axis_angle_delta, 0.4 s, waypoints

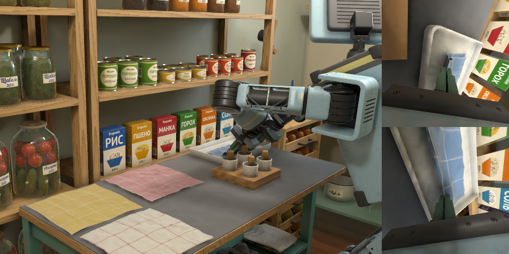R 551 -82 34, 64 2 -77, 77 1 64, 2. L 552 97 35, 64 1 -77, 77 1 64, 2. Base. Camera -463 1503 575, 64 -73 -25, -75 -67 3

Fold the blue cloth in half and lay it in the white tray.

right position: -0.5 0.0 -0.6; gripper: 0.3
left position: -0.5 0.0 -0.7; gripper: 0.3
base: 0.0 0.0 0.0
